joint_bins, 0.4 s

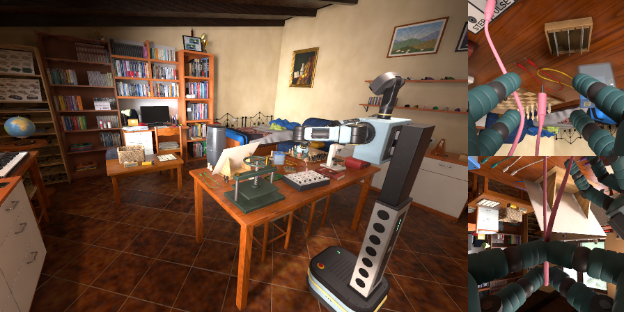R joints 96 59 -105 115 63 -22 -60, 565 -93 1105, 62 61 -50, -70 71 0, 0, tips 19 -4 110, 19 6 109, -19 7 129, -19 -7 129. L joints 82 28 -104 93 -122 37 126, 564 -16 959, 46 -46 -76, 71 70 0, 41, tips 18 29 131, 19 -29 131, -19 -31 131, -19 30 131. Torso joints 773. Base. Camera -393 1306 1457, 78 -54 -33, -55 -83 4

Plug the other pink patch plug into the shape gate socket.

128 128 128 128 128 128 128 0 128 128 128 128 128 128 128 128 128 128 128 128 127 101 133 94 136 129 118 63 128 125 128 128 129 128 128 130 128 128 124 128 128 128 128 128
